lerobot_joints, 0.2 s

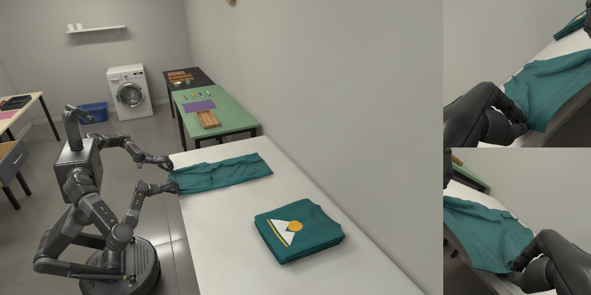R joints 49 51 -70 131 -5 -59 72, 478 -107 842, 50 17 -85, 81 27 53, 1, tips 13 36 125, 17 51 126, 5 52 126, -13 46 122, -28 50 110. L joints 52 54 -73 131 -6 -58 75, 480 121 844, 51 -16 -85, -81 26 -53, 0, tips 15 -37 125, 21 -51 126, 5 -53 126, -13 -46 122, -27 -49 110. Torso joints 224. Base. Camera 447 -1376 1817, 22 84 -50, 95 -29 -7
{"right_j1.pos": 49.5, "right_j2.pos": 51.0, "right_j3.pos": -70.3, "right_j4.pos": 130.5, "right_j5.pos": -5.5, "right_j6.pos": -59.4, "right_j7.pos": 71.7, "right_grip.pos": 1, "right_thumb_x.pos": 13.0, "right_thumb_y.pos": 36.1, "right_thumb_z.pos": 125.3, "right_index_x.pos": 16.8, "right_index_y.pos": 51.0, "right_index_z.pos": 125.5, "right_middle_x.pos": 4.7, "right_middle_y.pos": 52.2, "right_middle_z.pos": 126.4, "right_ring_x.pos": -12.6, "right_ring_y.pos": 46.4, "right_ring_z.pos": 122.0, "right_little_x.pos": -28.0, "right_little_y.pos": 49.5, "right_little_z.pos": 109.6, "left_j1.pos": 51.9, "left_j2.pos": 54.1, "left_j3.pos": -73.0, "left_j4.pos": 130.9, "left_j5.pos": -6.3, "left_j6.pos": -58.0, "left_j7.pos": 74.9, "left_grip.pos": 0, "left_thumb_x.pos": 15.4, "left_thumb_y.pos": -36.9, "left_thumb_z.pos": 125.2, "left_index_x.pos": 21.4, "left_index_y.pos": -51.5, "left_index_z.pos": 126.0, "left_middle_x.pos": 4.5, "left_middle_y.pos": -52.7, "left_middle_z.pos": 126.4, "left_ring_x.pos": -12.6, "left_ring_y.pos": -46.4, "left_ring_z.pos": 122.0, "left_little_x.pos": -27.2, "left_little_y.pos": -49.1, "left_little_z.pos": 109.6, "t1.pos": 224.2, "forward.pos": 0.0, "left.pos": 0.0, "turn_left.pos": 0.0}

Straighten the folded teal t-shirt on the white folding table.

{"right_j1.pos": 47.5, "right_j2.pos": 50.9, "right_j3.pos": -70.8, "right_j4.pos": 129.6, "right_j5.pos": -8.2, "right_j6.pos": -58.3, "right_j7.pos": 72.8, "right_grip.pos": 0, "right_thumb_x.pos": 17.0, "right_thumb_y.pos": 61.9, "right_thumb_z.pos": 115.6, "right_index_x.pos": 19.1, "right_index_y.pos": 35.8, "right_index_z.pos": 119.5, "right_middle_x.pos": 4.9, "right_middle_y.pos": 44.5, "right_middle_z.pos": 122.5, "right_ring_x.pos": -12.6, "right_ring_y.pos": 47.2, "right_ring_z.pos": 122.0, "right_little_x.pos": -27.9, "right_little_y.pos": 49.5, "right_little_z.pos": 109.6, "left_j1.pos": 49.6, "left_j2.pos": 53.9, "left_j3.pos": -73.3, "left_j4.pos": 129.9, "left_j5.pos": -9.4, "left_j6.pos": -57.0, "left_j7.pos": 76.0, "left_grip.pos": 0, "left_thumb_x.pos": 17.8, "left_thumb_y.pos": -60.8, "left_thumb_z.pos": 115.4, "left_index_x.pos": 19.8, "left_index_y.pos": -38.3, "left_index_z.pos": 120.9, "left_middle_x.pos": 4.6, "left_middle_y.pos": -45.1, "left_middle_z.pos": 122.6, "left_ring_x.pos": -12.6, "left_ring_y.pos": -46.4, "left_ring_z.pos": 122.0, "left_little_x.pos": -27.1, "left_little_y.pos": -49.1, "left_little_z.pos": 109.6, "t1.pos": 224.2, "forward.pos": -0.1, "left.pos": 0.0, "turn_left.pos": 0.0}
